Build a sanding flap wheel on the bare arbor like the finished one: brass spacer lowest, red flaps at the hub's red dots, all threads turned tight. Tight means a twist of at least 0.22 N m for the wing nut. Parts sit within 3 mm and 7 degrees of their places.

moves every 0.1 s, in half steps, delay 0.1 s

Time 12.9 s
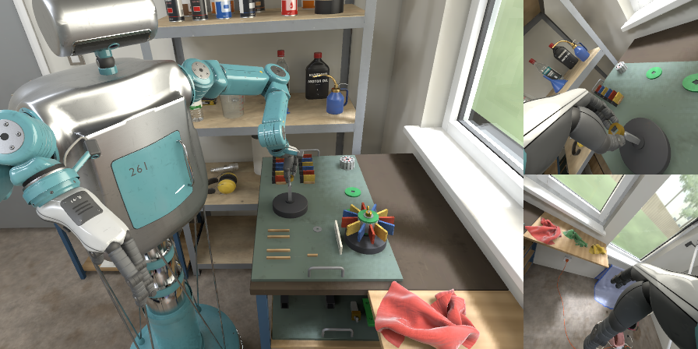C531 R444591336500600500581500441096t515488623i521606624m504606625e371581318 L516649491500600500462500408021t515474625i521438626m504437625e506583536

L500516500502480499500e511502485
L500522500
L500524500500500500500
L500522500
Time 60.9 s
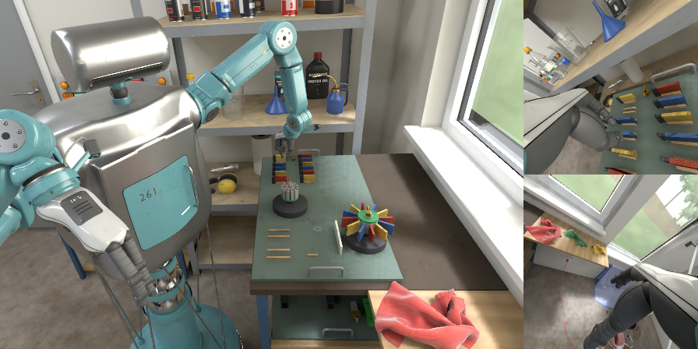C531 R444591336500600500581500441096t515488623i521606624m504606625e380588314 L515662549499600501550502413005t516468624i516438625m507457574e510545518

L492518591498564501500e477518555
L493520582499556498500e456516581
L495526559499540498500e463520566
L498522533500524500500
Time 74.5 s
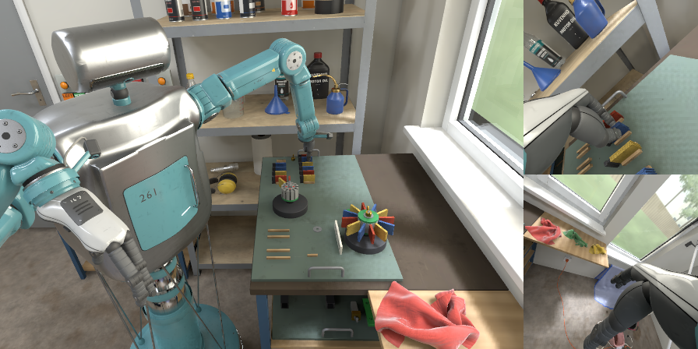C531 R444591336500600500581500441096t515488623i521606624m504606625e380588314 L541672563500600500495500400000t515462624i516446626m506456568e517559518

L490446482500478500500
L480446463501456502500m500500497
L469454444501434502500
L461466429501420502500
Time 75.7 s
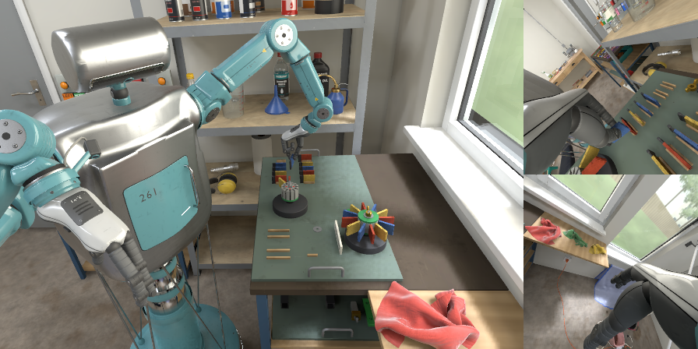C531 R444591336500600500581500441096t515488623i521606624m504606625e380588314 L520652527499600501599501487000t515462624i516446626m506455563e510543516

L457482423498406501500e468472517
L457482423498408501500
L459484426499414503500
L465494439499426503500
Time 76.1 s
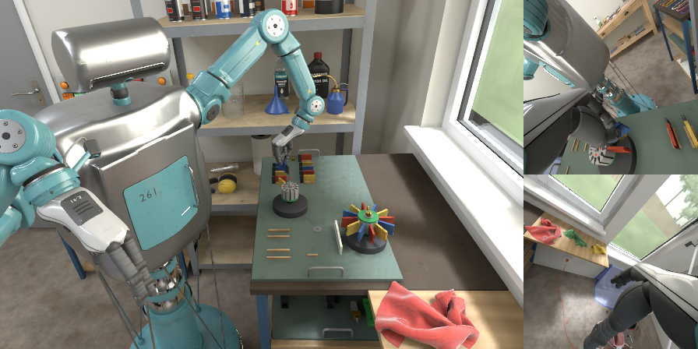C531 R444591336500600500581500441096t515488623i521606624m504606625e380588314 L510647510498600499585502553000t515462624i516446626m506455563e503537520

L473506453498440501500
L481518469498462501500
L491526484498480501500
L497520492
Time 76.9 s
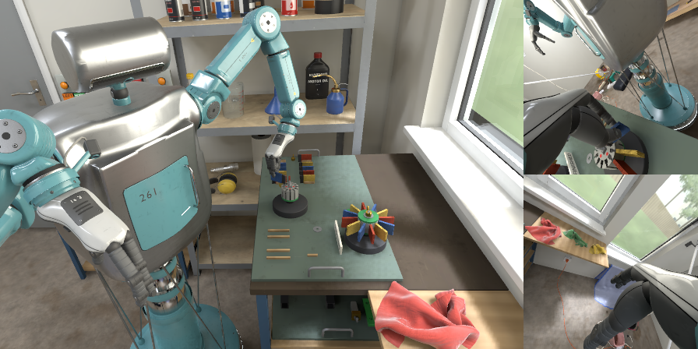C531 R444591336500600500581500441096t515488623i521606624m504606625e380588314 L504651499498600498551503586000t515462624i516446626m506455563e498537526

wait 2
L499502498499498498500
L499504498496498498500t502491497
L500506500496498498500
L499504503
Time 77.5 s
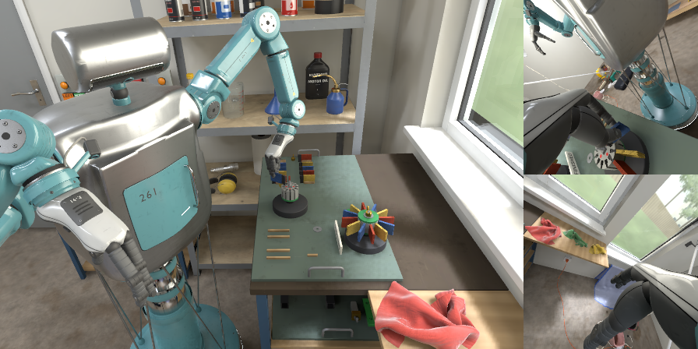C531 R444591336500600500581500441096t515488623i521606624m504606625e380588314 L503651498499600496550504586000t515462624i516446626m506455563e498538527

L498504501
L500504500
L499502498
L499502498
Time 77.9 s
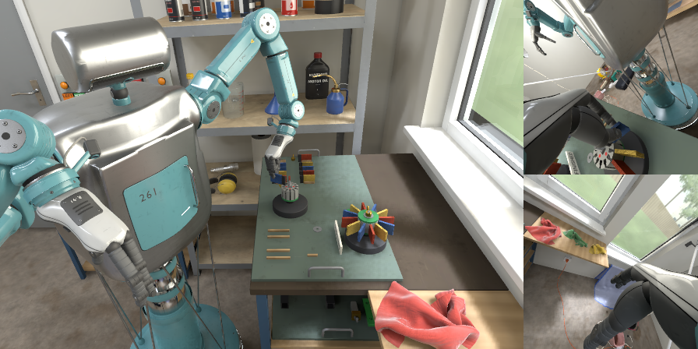C531 R444591336500600500581500441096t515488623i521606624m504606625e380588314 L503652499499600496550504586000t515462624i516446625m506455563e498538528

L498502497
hold
hold
L501502502
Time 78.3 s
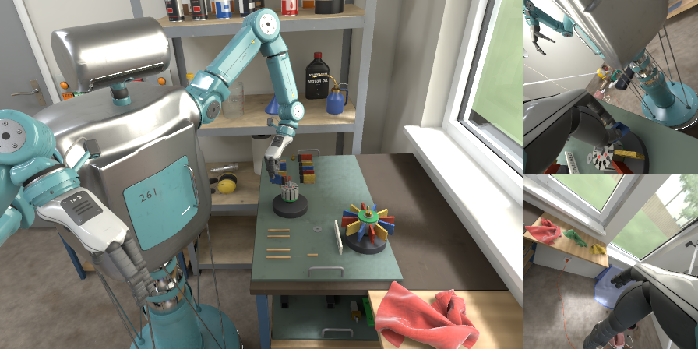C531 R444591336500600500581500441096t515488623i521606624m504606625e380588314 L503653498499600496550504586000t515462624i516446625m506455563e498539528

hold
L501504502
hold
hold
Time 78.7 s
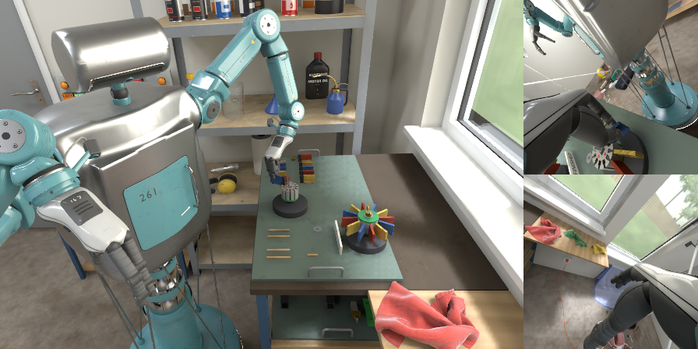C531 R444591336500600500581500441096t515488623i521606624m504606625e380588314 L503653498499600496550504586000t515462624i516446625m506455563e498539528

L502500499
hold
hold
hold
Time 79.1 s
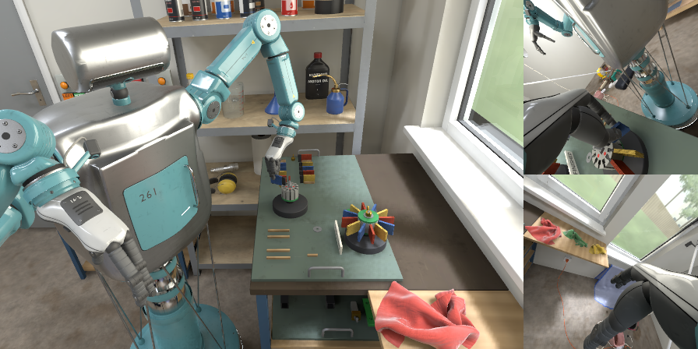C531 R444591336500600500581500441096t515488623i521606624m504606625e380588314 L504653498499600496550504586000t515462624i516446625m506455563e499539528

L500510500
L500520500
L500526500
L500526500
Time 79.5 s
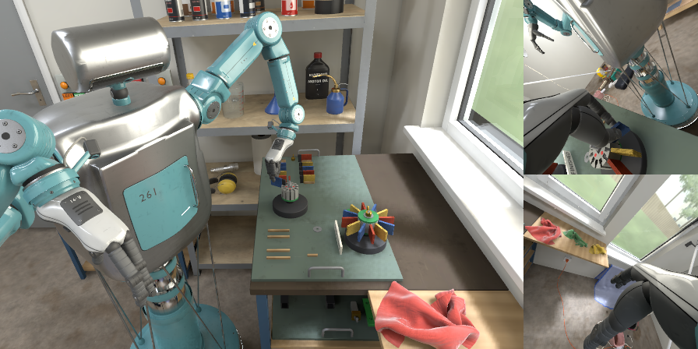C531 R444591336500600500581500441096t515488623i521606624m504606625e380588314 L503656498499600496550504586000t515462624i516446625m506455563e500541529

L500524500
L500520500t501493498i501508497
L500512500t500498499i500503499
Lt500501500i500499500
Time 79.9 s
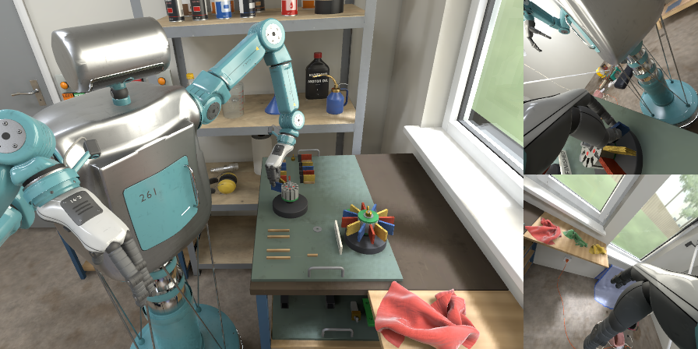C531 R444591336500600500581500441096t515488623i521606624m504606625e380588314 L503661498499600496550504586000t515462624i516446625m506455563e502546531

Lt500501500i500499500
Lt500501500i500498500
Lt501502500i500498500
Lt500505500i499494500m500500502
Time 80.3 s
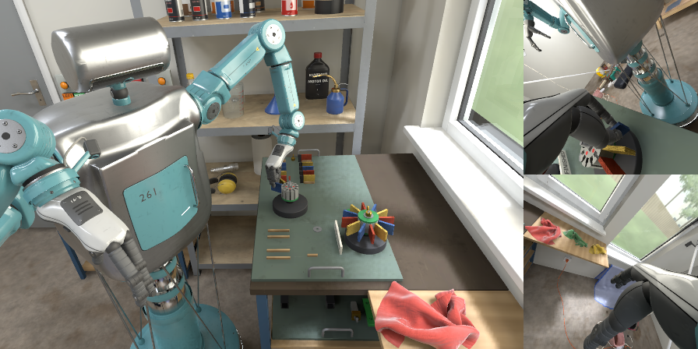C531 R444591336500600500581500441096t515488623i521606624m504606625e380588314 L504661498499600496550504586000t515464624i516444626m506455563e502547531

Lt500504500m500499504
Lm500501506
Lm500501504
Lm500502505
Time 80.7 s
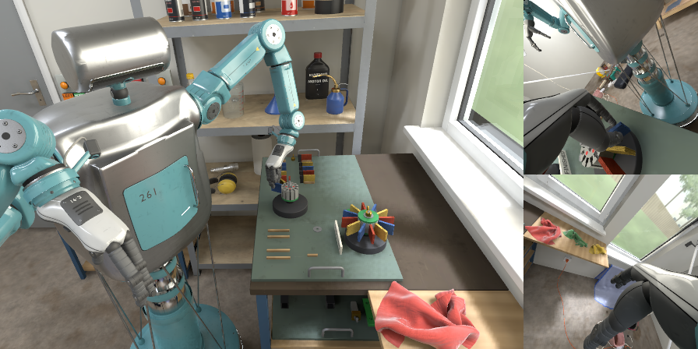C531 R444591336500600500581500441096t515488623i521606624m504606625e380588314 L504661498499600496550504586006t515468624i515438626m506456568e502546531

L500494500m500501504
L500486500
L500476500m500500502
L500468500500502500500m500499502
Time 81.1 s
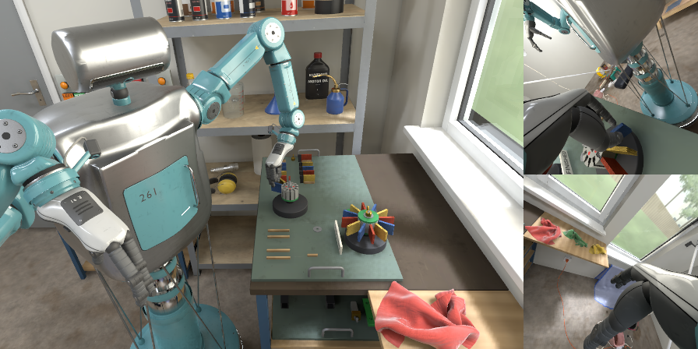C531 R444591336500600500581500441096t515488623i521606624m504606625e380588314 L504659498499600496550504586006t515468624i515438626m506457572e501545530

L503460508500510500500
L509456520500520500500
L518468536500538500500
L526486552502554499500e524500471
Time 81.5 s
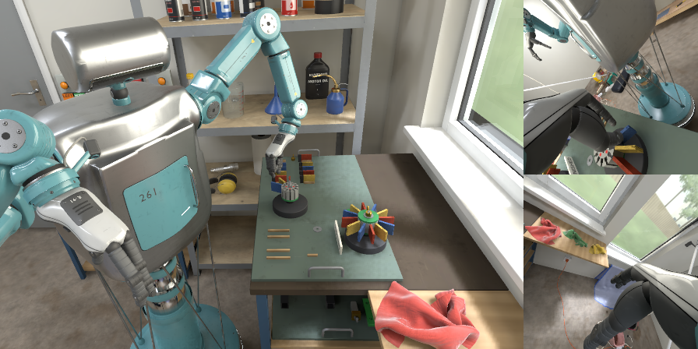C531 R444591336500600500581500441096t515488623i521606624m504606625e380588314 L505650501499600496559504580006t515468624i515438626m506456574e499538527

L535504568503572501500
L540518579503584501500
L543526584502588499500
L543526587502590499500
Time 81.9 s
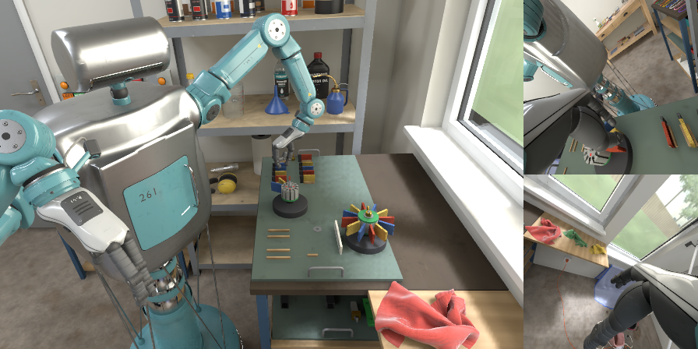C531 R444591336500600500581500441096t515488623i521606624m504606625e380588314 L513652516498600498593503537006t515468624i515438626m506456574e505541522

L541526586502590499500
L541528586501590497500e525526483
L544528586501590497500
L544528586502592496500
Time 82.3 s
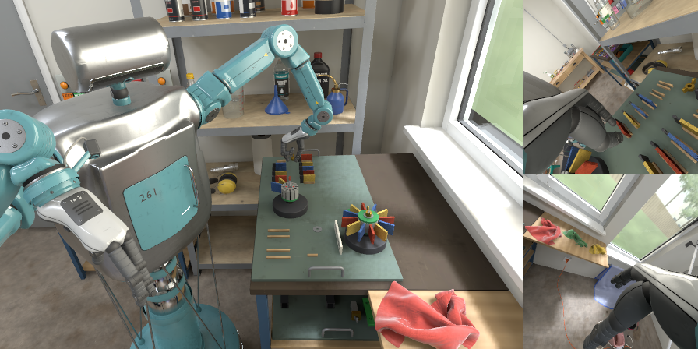C531 R444591336500600500581500441096t515488623i521606624m504606625e380588314 L522657535498600499596502472006t515468624i515438626m506456574e511549520

L541528586501592497500
L541528586501592497500
L541528586499590496500
L540526584498588497500e507514500
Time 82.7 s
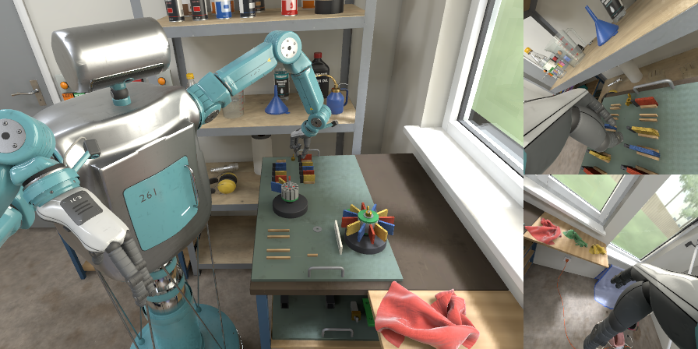C531 R444591336500600500581500441096t515488623i521606624m504606625e380588314 L532663554499600501557501418006t515468624i515438626m506456574e514552519

L536524574499580498500
L531520563501568497500
L522516546499550498500
L513512530499532498500
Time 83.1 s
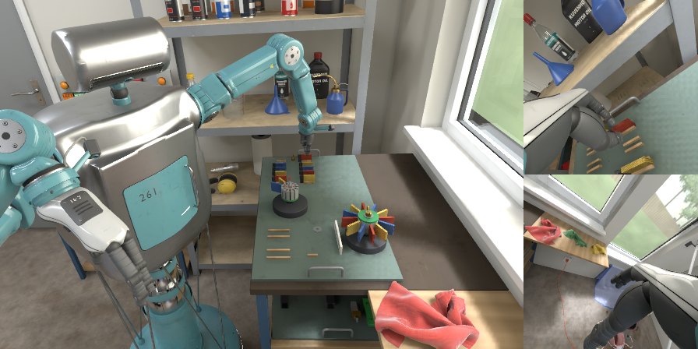C531 R444591336500600500581500441096t515488623i521606624m504606625e380588314 L540668569500600501506501400006t515468624i515438626m506456574e515556519

L507506514499518498500
hold
L501500502
hold
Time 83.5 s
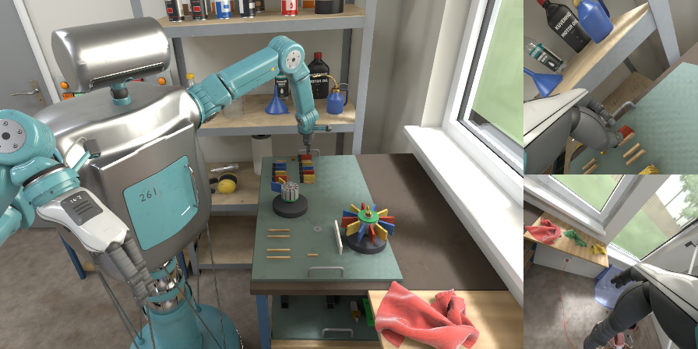C531 R444591336500600500581500441096t515488623i521606624m504606625e380588314 L541669571500600500494500400006t515468624i515438626m506456574e516558520

hold
hold
L497512499
L497522499
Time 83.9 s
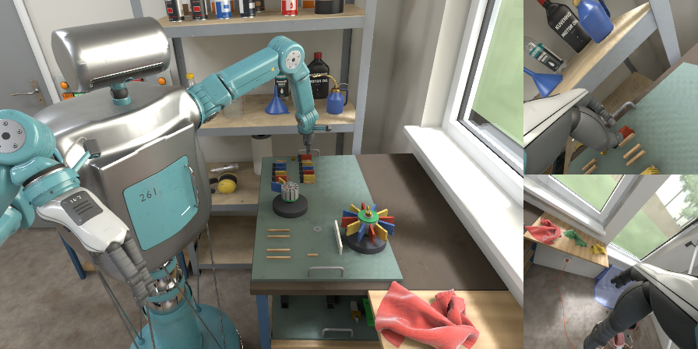C531 R444591336500600500581500441096t515488623i521606624m504606625e380588314 L541669572500600500494500400006t515468624i515438626m506456574e516558520

L498526501
L501524502t500498500i500504500
L500514500t500496500i501506500
L500504500i501506500
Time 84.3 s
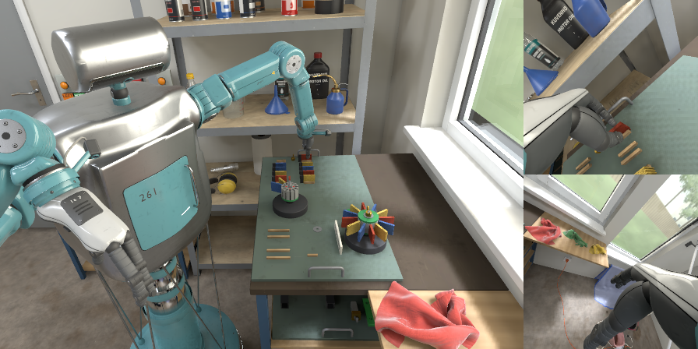C531 R444591336500600500581500441096t515488623i521606624m504606625e380588314 L541674572500600500495500400004t515467624i515440626m506456574e516562522

Lt500496500i501507499
Lt500496500i501506499
Lt500498500i500504500
Lt500497499i500504499
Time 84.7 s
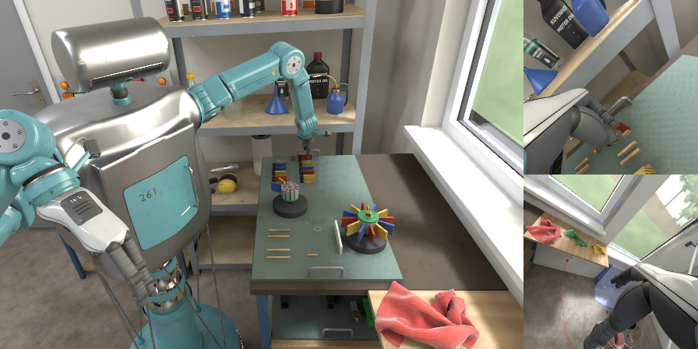C531 R444591336500600500581500441096t515488623i521606624m504606625e380588314 L541674572500600500495500400000t515464625i516446626m506456574e516563522

Lt500493498i501508497m500500497
Lt501490496i502510495
L500496500i502509496m500500497
L502490499t501489496i502511496m500500497
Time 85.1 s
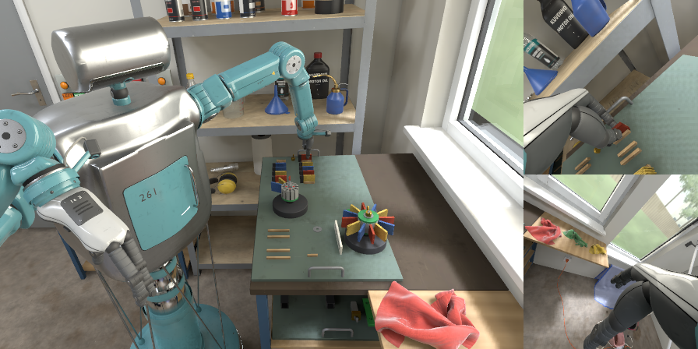C531 R444591336500600500581500441096t515488623i521606624m504606625e380588314 L541674572500600500495500400000t515463624i516447625m506456572e516563522

L502482499t501490497m500500497
L499474498500498500500m500500497
L494462487500488500500
L489452476502472499500m500500497
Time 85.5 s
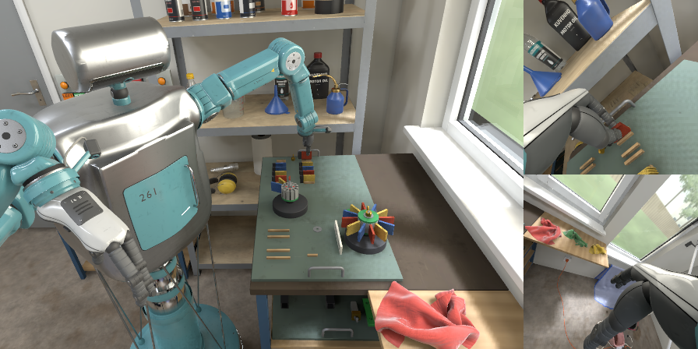C531 R444591336500600500581500441096t515488623i521606624m504606625e380588314 L541670571500600500496500400000t515463624i517447625m506456568e516560521

L480456456503448501500
L468466435501428502500m500500497
L463474421498414501500
L461476415498406501500m500499498
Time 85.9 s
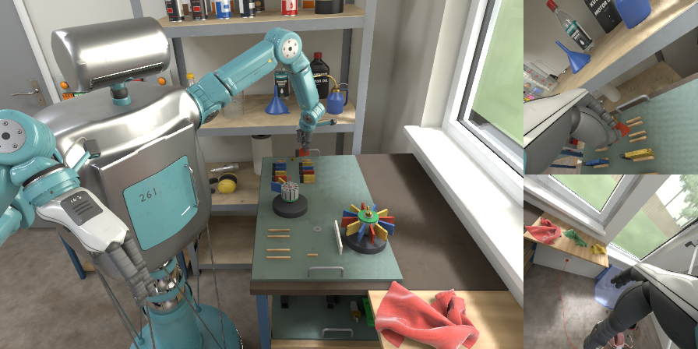C531 R444591336500600500581500441096t515488623i521606624m504606625e380588314 L535661561501600501538501407000t515463624i517447625m507456565e514551518

L460476413499402503500e496492498
L457476413499402503500e496492498
L460478413498402501500e492490506
L460476413498402501500e486486512
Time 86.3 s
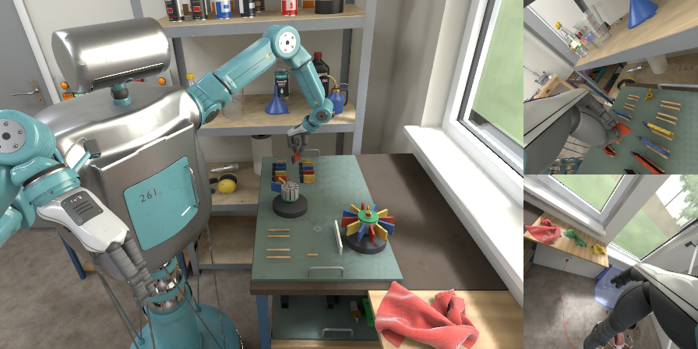C531 R444591336500600500581500441096t515488623i521606624m504606625e380588314 L526656542500600501589501455000t515463624i517447625m506455563e512548517

L459476414498402501500e482482512
L459476414499402503500
L460478416499402503500
L460478416498402501500
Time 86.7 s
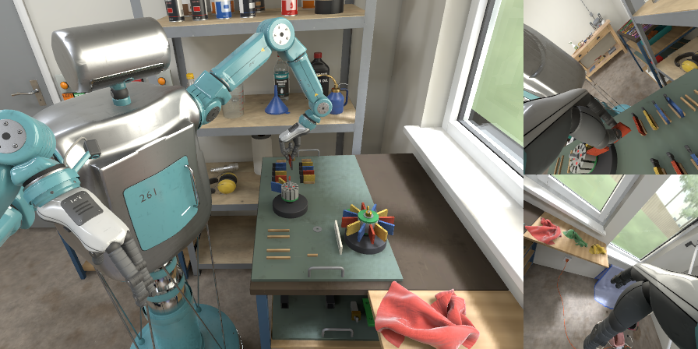C531 R444591336500600500581500441096t515488623i521606624m504606625e380588314 L517650524499600501597501525000t515463624i517447625m506455563e508544519

L460476416498402501500
L460476416498402501500e450456512
L460480416498404501500e446458513
L460486421498408501500e441468523
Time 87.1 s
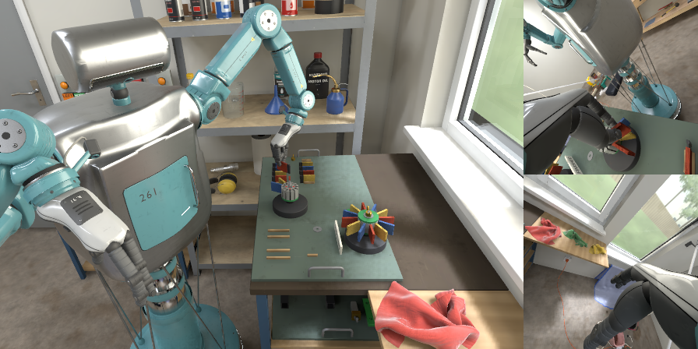C531 R444591336500600500581500441096t515488623i521606624m504606625e380588314 L508645506499600499556501583000t515463624i517447625m507455563e499535522

L467502433497422499500e448488538
L474518448498438501500
L483530468498462501500
L491532484498482501500
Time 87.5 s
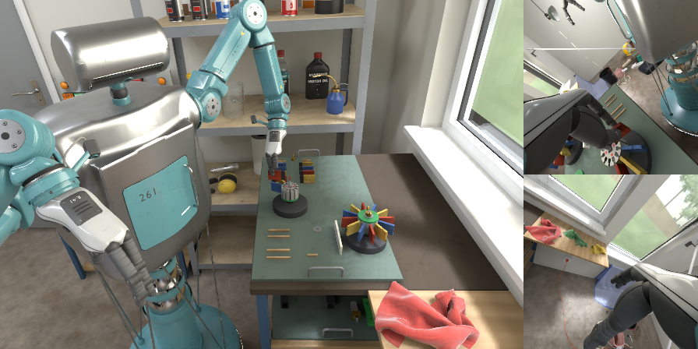C531 R444591336500600500581500441096t515488623i521606624m504606625e380588314 L501647493500600498507502600000t515463624i517447625m506455563e489532529

L498522494
L501508497500498500500
L500502500
hold
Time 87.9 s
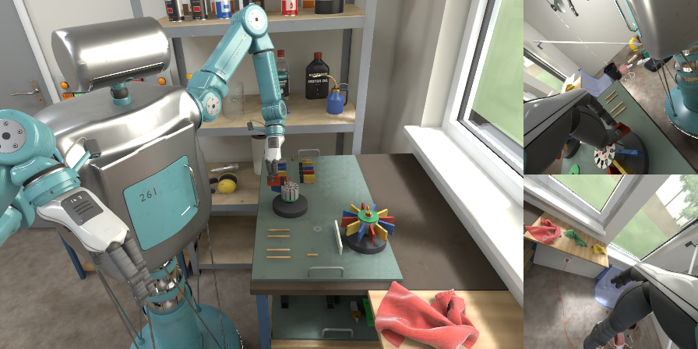C531 R444591336500600500581500441096t515488623i521606624m504606625e380588314 L501651491500600498502502600000t515463624i517447625m506455563e489537535

hold
hold
L501500497499498498500
L502502496
L502504499497500499500
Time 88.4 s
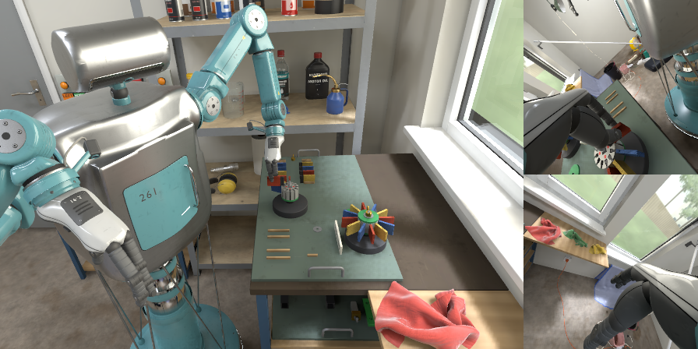C531 R444591336500600500581500441096t515488623i521606624m504606625e380588314 L501651491500600497501503600000t515463624i517447625m506455563e489537535

L501506502
hold
L498502501t502489497m500500499
L499502498
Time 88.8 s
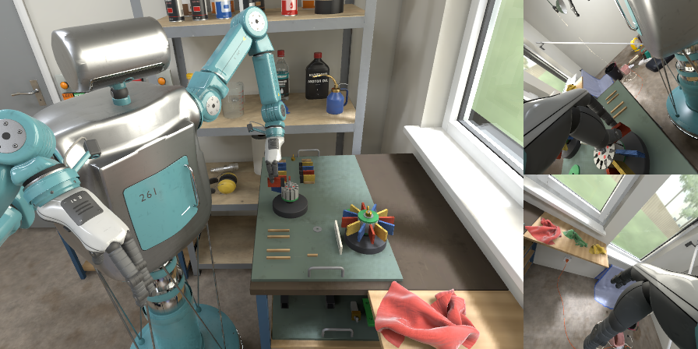C531 R444591336500600500581500441096t515488623i521606624m504606625e380588314 L501652491500600496501504600000t515463624i517447625m506455563e489538536

hold
L499502496
hold
L500502500
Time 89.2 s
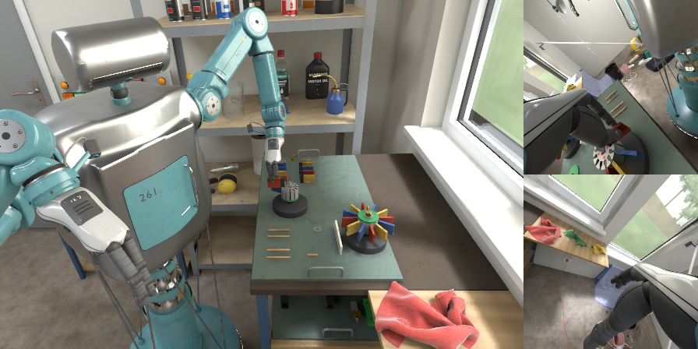C531 R444591336500600500581500441096t515488623i521606624m504606625e380588314 L501652491500600496501504600000t515463624i517447626m507455563e489539537

L501502502
L501502502
L501504502
hold
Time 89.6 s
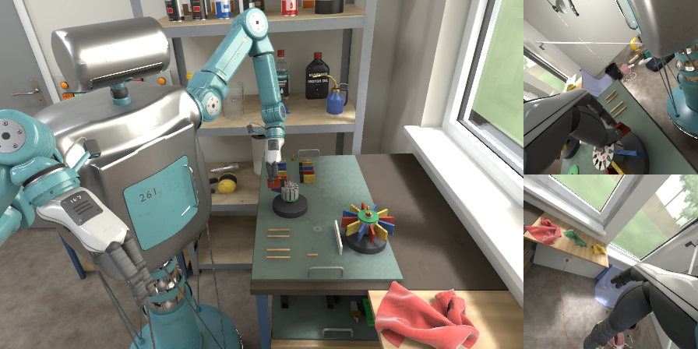C531 R444591336500600500581500441096t515488623i521606624m504606625e380588314 L501653491500600496501504600000t515463624i517447626m507455563e489539537

hold
hold
L500500500
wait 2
L500510500
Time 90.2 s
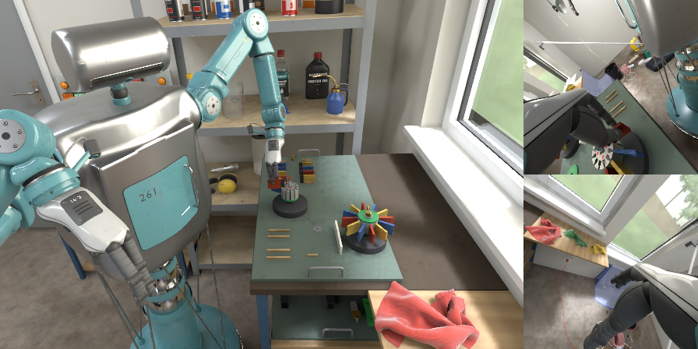C531 R444591336500600500581500441096t515488623i521606624m504606625e380588314 L501653491500600496501504600000t515463624i517447626m507455563e490540537

L500520500
L500526500
L502526499
L502524499
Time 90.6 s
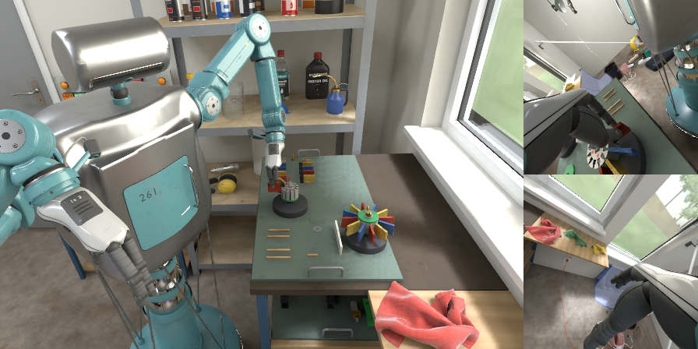C531 R444591336500600500581500441096t515488623i521606624m504606625e380588314 L501657491500600496501504600000t515463624i517447626m507455563e491543539

L500520500t502492498i501508498
Lt500497499i500503499
L500504500t500501500i500500499
Lt500502500i500499500
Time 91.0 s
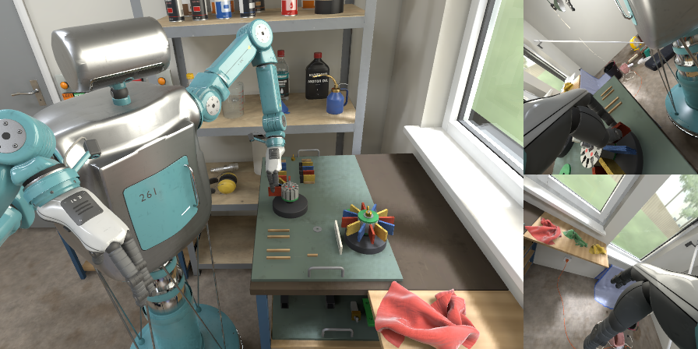C531 R444591336500600500581500441096t515488623i521606624m504606625e380588314 L501661491500600496501504600000t515463624i516446626m507455563e492548541

Lt500502500i500498500
Lt500502500i500498500
Lt500504500i499494500m500500502
Li499494500
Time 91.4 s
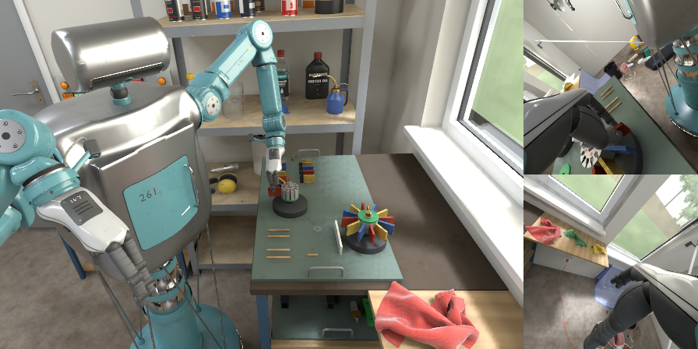C531 R444591336500600500581500441096t515488623i521606624m504606625e380588314 L501661491500600496501504600001t515466624i516444626m507455563e492548541

Lt500502500m500501507
Lm500503506
L500498500m500501506
L500492500m500500505
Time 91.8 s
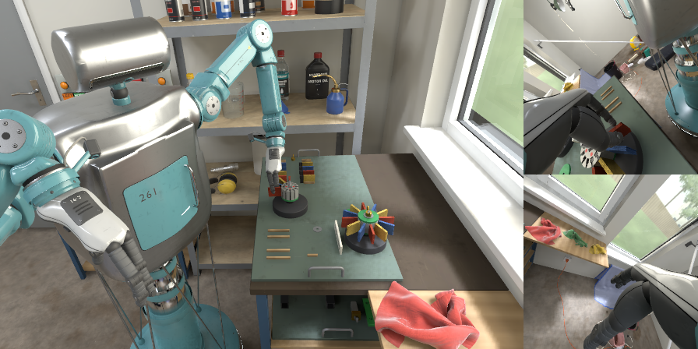C531 R444591336500600500581500441096t515488623i521606624m504606625e380588314 L501661491500600496501504600006t515468624i515438626m507457569e492548541

L500486500
L500478500
L501472502
L505466511
